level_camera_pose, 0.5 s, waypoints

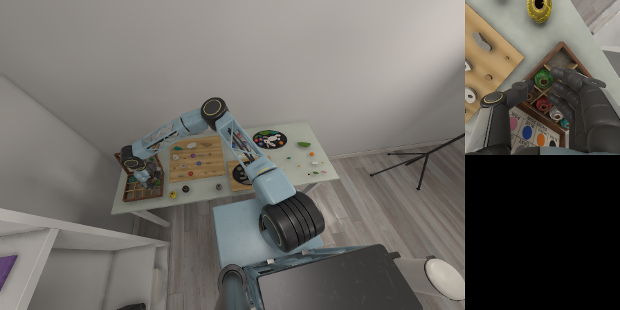R -491 909 397, 0 100 -1, -62 -1 -78, 34, tips 0 -29 176, 30 22 177, 0 29 179, -30 22 177. Base. Head -12 57. Camera 985, 0 84 54, 100 0 0
R377727349500600499438499422034t500500500i500500500m500500500r500500500 B500500500 E500500

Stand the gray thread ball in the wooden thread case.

R425722347500600499438499422044t500494500i500510501m500504499r500510501
